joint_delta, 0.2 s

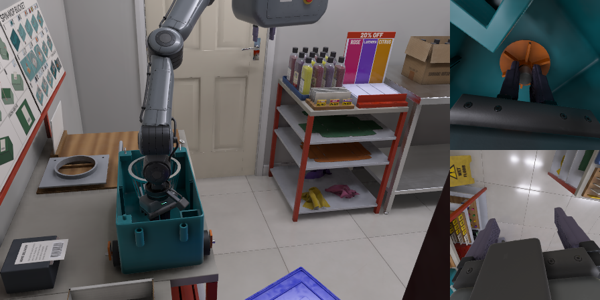R joints 101 49 -118 95 -70 6 135, 502 -328 342, 0 0 -100, 0 -100 0, 94. L joints -40 49 -110 32 53 1 124, -322 602 56, 0 0 -100, -20 98 0, 21. Torso joints 708. Base. Camera -1148 916 795, 74 -47 -48, -51 -86 4

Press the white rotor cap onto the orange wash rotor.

R502501500501498501499500 L505490504485487505505488 T499 B500500500
